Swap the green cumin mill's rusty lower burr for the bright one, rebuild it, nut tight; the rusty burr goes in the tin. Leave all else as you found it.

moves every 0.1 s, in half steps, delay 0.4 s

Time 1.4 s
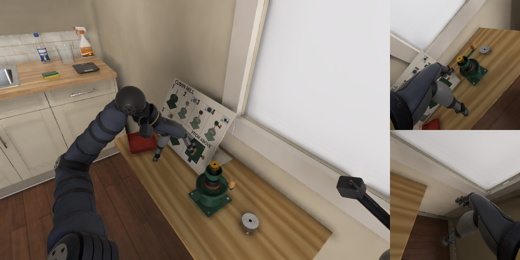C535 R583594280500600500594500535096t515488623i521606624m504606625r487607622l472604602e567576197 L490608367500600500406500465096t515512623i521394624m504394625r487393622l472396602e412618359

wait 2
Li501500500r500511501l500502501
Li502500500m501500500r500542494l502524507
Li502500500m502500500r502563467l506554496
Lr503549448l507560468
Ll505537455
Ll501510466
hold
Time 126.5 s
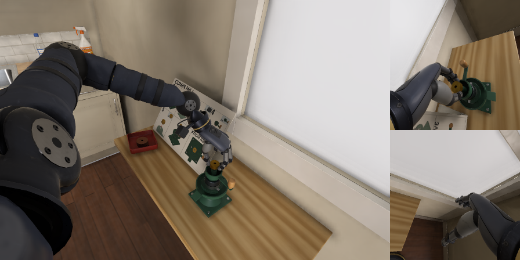C535 R583527280500600500594500535096t515488623i521606624m504606625r487607622l472604602e567509197 L523618368500600501409500542023t516473624i523435625m507435625r490457556l478458551e431545367

L500502500502608502500
L500502500500606502500e598534493
L500502502500606502500
L500502500502608502500e578490496
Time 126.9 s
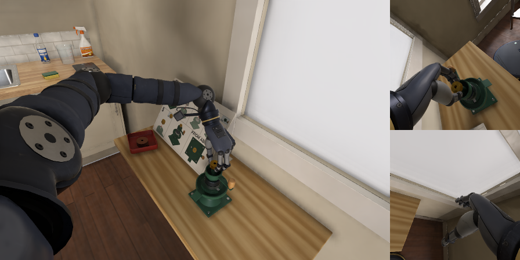C535 R583527280500600500594500535096t515488623i521606624m504606625r487607622l472604602e567510197 L523619368501600500461500592023t516473624i523435625m507435625r490457556l478458551e446561368

L500502500504608501500e563464502
L500500502502606502500e551450503
L500500502502586502500e539456503
L500500502502546502500
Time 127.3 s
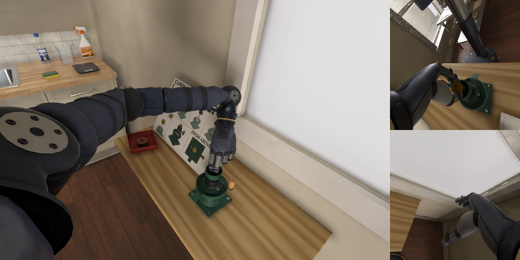C535 R583527280500600500594500535096t515488623i521606624m504606625r487607622l472604602e567509197 L523619368501600499539501592023t516473624i523435625m507435625r490457556l478458551e464565367

hold
hold
hold
L500502502500492500500t500492498i500506499m500503499
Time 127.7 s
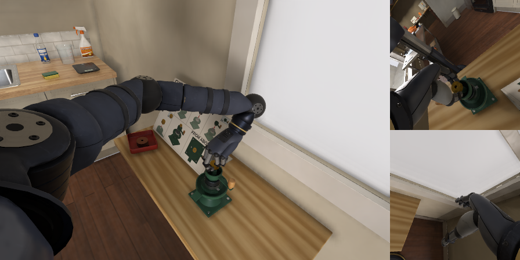C535 R583527280500600500594500535096t515488623i521606624m504606625r487607622l472604602e567510197 L523619368500600500588500547023t516473624i523435625m507435625r490457556l478458551e472556367

L500502502500480500500t500499500i500501500m500501500e498490502
L500502502500458500500t501501500i500499500m500499500
L500502500502436500500t501502500i499497500m500498500e481490507
L498502500500412500500t501504500i499496500m500497500
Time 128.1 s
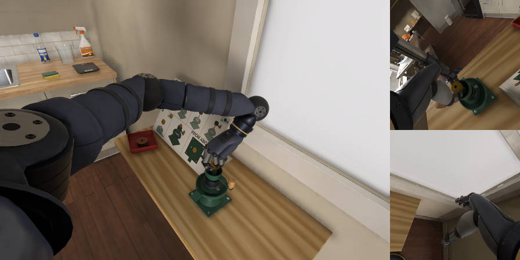C535 R583527280500600500594500535096t515488623i521606624m504606625r487607622l472604602e567510197 L523619368500600500589500545023t516473624i523435625m507435625r490457556l478458551e472556367

L498500502500396498500t501504500i500495500m500495500r500501502l500501501
L498500500500390498500t500502500r500502504l500501504
L498498498500390498500r500504505l500502506
L498498498500390498500t499500500r500502506
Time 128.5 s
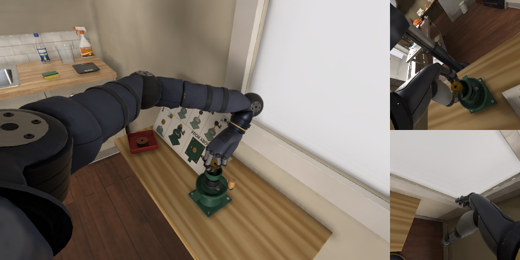C535 R584527280500600500594500535096t515488623i521606624m504606625r487607622l472604602e567510197 L523619368500600501566500575029t516476624i523432626m507433625r490457556l478458551e468555368

L500498500500390498500r500500504
L500498500500390498500r500499503l501500502
L500498498500392498500r500500502
L500498498500404498500r500500502l500500502
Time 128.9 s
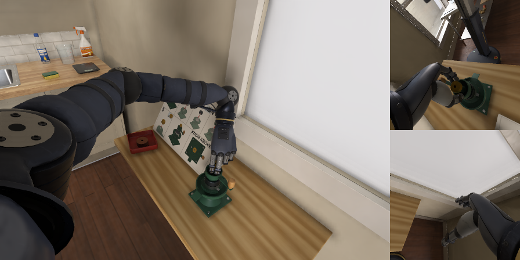C535 R583527281500600500594500535096t515488623i521606624m504606625r487607622l472604602e567510197 L523619369500600501489499599036t516479624i523428626m507428625r490460561l478460555e450552370

L500498498500416498500
L500500498500424498500r500500501l500500501
L500500498500434498500
L500498498500440498500
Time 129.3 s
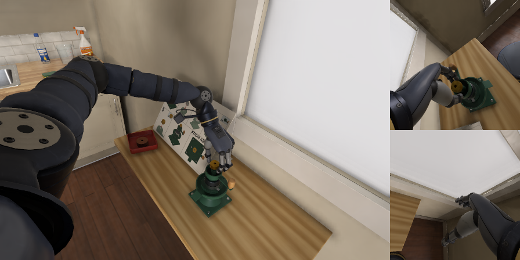C535 R583527281500600500594500535096t515488623i521606624m504606625r487607622l472604602e567510197 L523619369499600500421499561036t515479624i523428626m507428625r490460565l479461558e432545368

L502498498500444500500
L500500498500444500500
L500500500500440500500
L500498500500438500500
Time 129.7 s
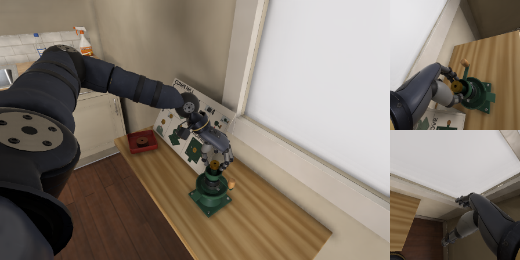C535 R583527280500600500594500535096t515488623i521606624m504606625r487607622l472604602e567510197 L523619369500600500401500511036t515479624i523428626m507428625r490460566l478461559e426541366

L502498500500438500500
L502500500502428500500
L502500500502410500500
L502498500500396498500
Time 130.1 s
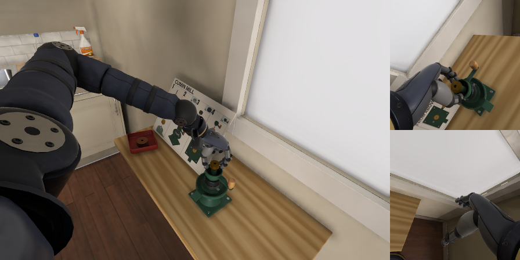C535 R583527280500600500594500535096t515488623i521606624m504606625r487607622l472604602e567510197 L523619368499600500403499474036t515479624i523428626m507428625r490460566l478461559e425540366

L502498502500390500500e589548515
L502500500500390502500
L502502500500390502500e605540504
L500502498500414502500
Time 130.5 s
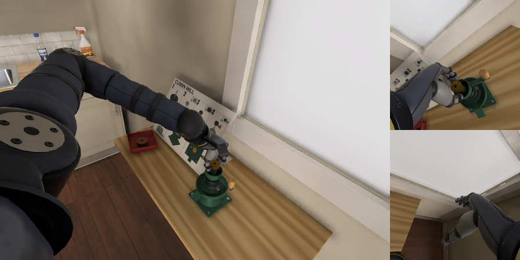C535 R583527280500600500594500535096t515488623i521606624m504606625r487607622l472604602e567510197 L523619368500600500440500420036t515479624i523428626m507428625r490460566l478461559e434547368

L500498498501458504500
hold
hold
L498500498500500500500
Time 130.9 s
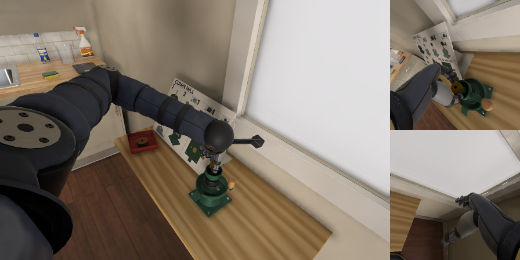C535 R584527280500600500594500535096t515488623i521606624m504606625r487607622l472604602e567509197 L523619369501600500516500401036t515479624i523428626m507428625r490460566l478461559e453555369

hold
L502502500
Lt500495500i500506500m499505500
hold
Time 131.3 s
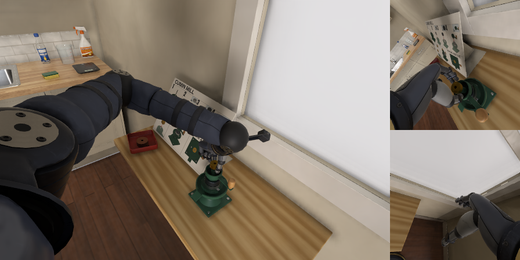C535 R583527280500600500594500535096t515488623i521606624m504606625r487607622l472604602e567509197 L523619368500600500526500403036t515479624i523428626m507428625r490460566l478461559e455556369

Lt500495500i500506500m500505500
Lt500495500i500507500m500505500
Lt500501500i500502500m500502500
Lt500494499i500504499m500502499
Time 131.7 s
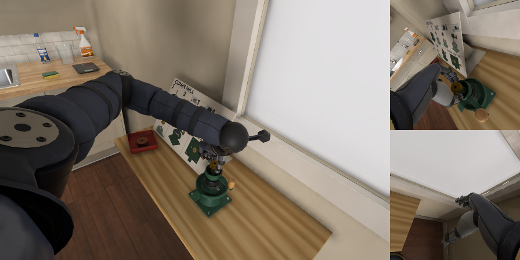C535 R584527280500600500594500535096t515488623i521606624m504606625r487607622l472604602e567509197 L523619368500600500526500403030t515476624i523431626m506431625r490460566l478461559e455556369

Lt501487497i499506498m500504498r500500497l501500498
Lt501483495i499508497m500507497
L500500498500522500500r500500497l501500497
L500500500500558500500t501483495i499509497m500509497r500500497
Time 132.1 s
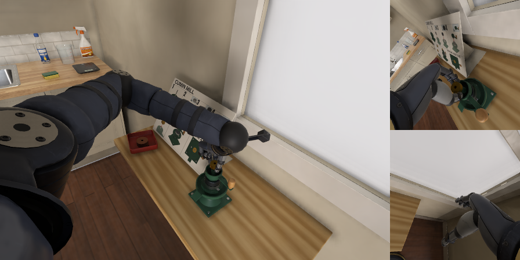C535 R583527281500600500594500535096t515488623i521606624m504606625r487607622l472604602e567509197 L523619369500600500526500403026t515476625i524435626m506434626r490460566l478461559e455556369

L498498500500586500500t501484496r500500497l500500498
L498498500500602500500r500500497l500500498
L498500500500610498500
L498500500498612498500i498508498m499508497r500499497l500499498
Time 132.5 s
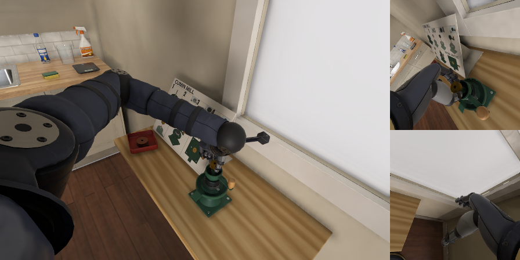C535 R584527280500600500594500535096t515488623i521606624m504606625r487607622l472604602e567509197 L523619368500600500506500400023t515473624i524436625m506434625r490460562l479461556e450554370

L498500500500600500500
L498500500500582500500l500499498
L498500500500572498500r499499498l500499498
L498500500498566498500
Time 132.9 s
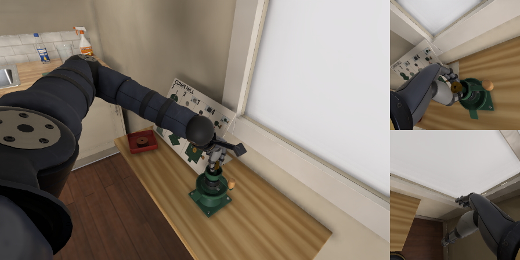C535 R583527280500600500594500535096t515488623i521606624m504606625r487607622l472604602e567509197 L523619368499600500433499426023t517473624i524436625m506435625r491460559l479460554e432545368

L498500502498560498500
L498500502500558500500t498484496r500498499
L498500502500556500500
L500500502500558500500
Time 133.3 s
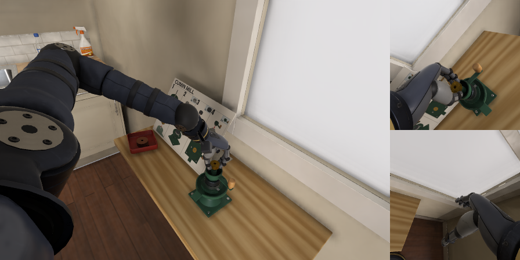C535 R583527280500600500594500535096t515488623i521606624m504606625r487607622l472604602e567509197 L523619368499600500403499474022t517473624i524436626m506435625r490458556l478459551e425540366

L500500502500564500500
L500500502498568500500
L500500502498572500500
L500500502498588500500
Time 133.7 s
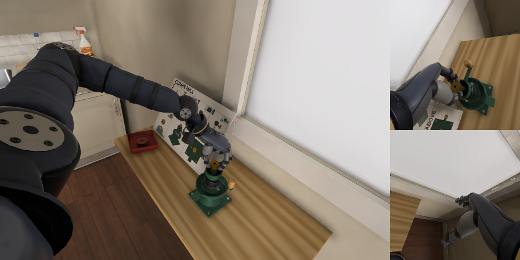C535 R583527280500600500594500535096t515488623i521606624m504606625r487607622l472604602e567509197 L523619368499600501401499517022t517473625i524436626m506435625r490457556l478459551e427541366

L500500502498604500500e579532516
L502500502498610500500
L502500502500612500500
L502500502500612500500
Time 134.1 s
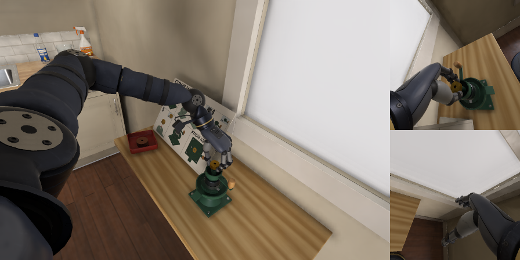C535 R583527280500600500594500535096t515488623i521606624m504606625r487607622l472604602e567509197 L523619368500600501426499567022t516472625i524436626m506434625r490457556l478459551e435547368

L502500502500610502500
L502500500500610502500
L502500500500612502500t498485495e575506490
L502500500500612502500
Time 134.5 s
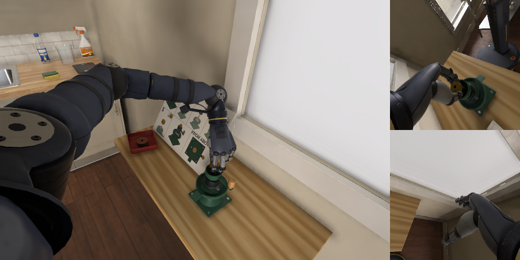C535 R583527280500600500594500535096t515488623i521606624m504606625r487607622l472604602e567509197 L523619368501600500500500600022t516472624i524436626m506434625r490457556l478459551e454553370

L502500500502600502500
L502498498502560502500
L502498498500522502500
hold
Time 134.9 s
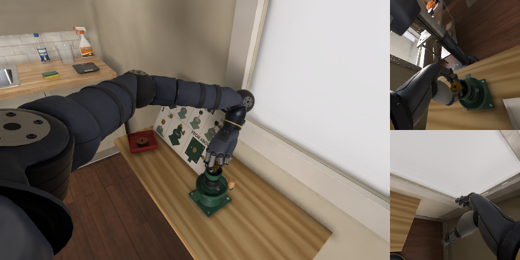C535 R583527280500600500594500535096t515488623i521606624m504606625r487607622l472604602e567510197 L523619369501600499574499568022t516472624i524436626m506434625r490457556l478459551e469555368

hold
L502498498500492502500t499489497i499506498m500506498
L502498498500480500500t500497500i500502500m500502500
L502500498500458500500t500501500i500499500m500499500
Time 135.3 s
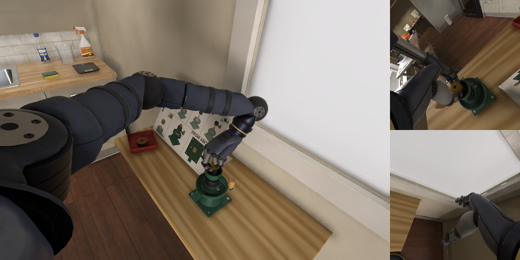C535 R583527281500600500594500535096t515488623i521606624m504606625r487607622l472604602e567510197 L523619369500600500589500545023t515473624i524436626m506434625r490457556l478459551e472555367

L502500498500436500500t500502500i500498500m500498500e480498505
L502500500500412500500t500503500i499497500m500497500
L500500500502396500500t500504500i499495500m500496500
L498500500500392500500i499494500r500501502l501502503
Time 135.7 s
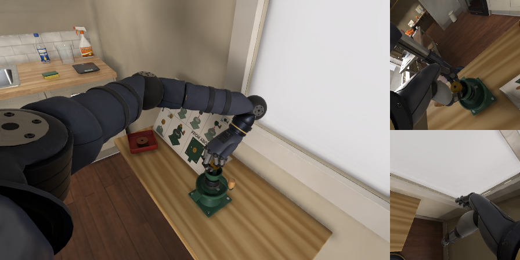C535 R583527281500600500594500535096t515488623i521606624m504606625r487607622l472604602e567510197 L523619369500600500580500560025t515474625i524435626m506433626r490457556l478459551e471556368

L498498500500390498500r500502506l500502505e416482509
L496498501500390498500i500499500r500502504l500501504
L496498501500390498500r500501506l500500502
L498500498500390498500m501499500r500501505l501500502
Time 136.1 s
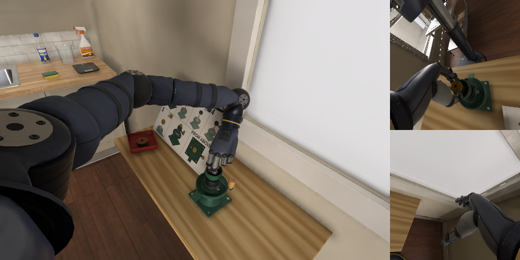C535 R584527280500600500594500535096t515488623i521606624m504606625r487607622l472604602e567510197 L523619368499600500521500598034t515478624i523429626m506429626r490457556l478459552e460555369

L500498498500392498500
L500498498500404498500r500500502l500500502
L498500500502416498500r500500501l500500502
L498502500502424500500
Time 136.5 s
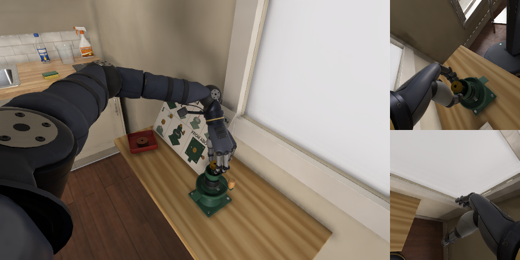C535 R583527281500600500594500535096t515488623i521606624m504606625r487607622l472604602e567509197 L523619369499600500442499581036t515479624i523428626m506428626r490459564l478460556e440549369

L500500498500434498500
L499498496500442498500
L500498498500444500500
L500500498500442500500
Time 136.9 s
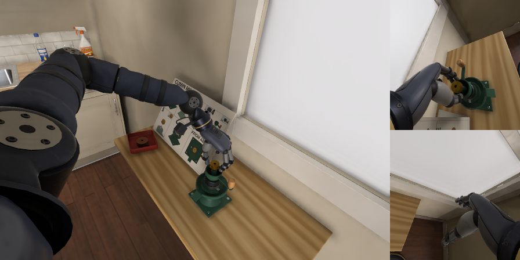C535 R583527280500600500594500535096t515488623i521606624m504606625r487607622l472604602e567509197 L523619369499600501404499528036t515479624i523428626m507427626r490460566l478461559e428542367

L500500500500440500500
L500500500500440500500
L502500500500438500500l500500501
L502500500500426500500
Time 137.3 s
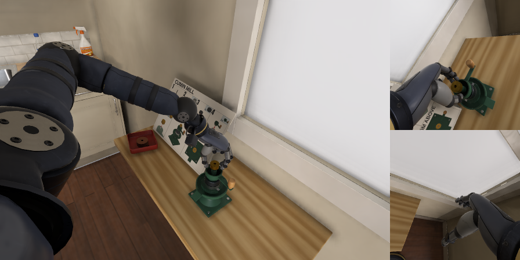C535 R583527280500600500594500535096t515488623i521606624m504606625r487607622l472604602e567509197 L523619368499600500401500485036t515479624i523428626m507427626r490460566l478461559e425540366

L502498502500410500500
L502498502502398500500
L502498500502390500500e587544517
L502500498500388500500
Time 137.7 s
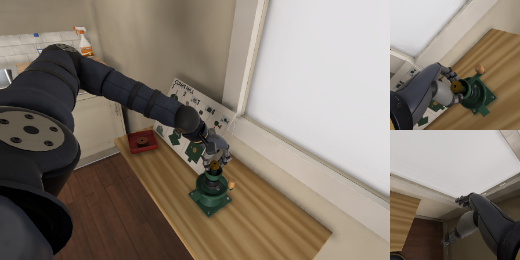C535 R583527280500600500594500535096t515488623i521606624m504606625r487607622l472604602e567509197 L523619368499600499420499440036t515479624i523428626m507427626r490460566l478461560e428543367

L502498500500390502500
L500502498501414504500
L500500498501458504500
hold
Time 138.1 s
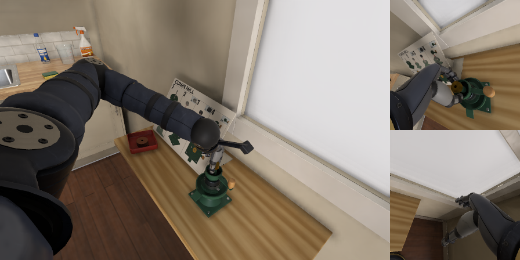C535 R583527280500600500594500535096t515488623i521606624m504606625r487607622l472604602e567510197 L523619369502600500487500401036t515479624i523428626m507427626r490460566l478461560e445551370

hold
hold
hold
L502502500
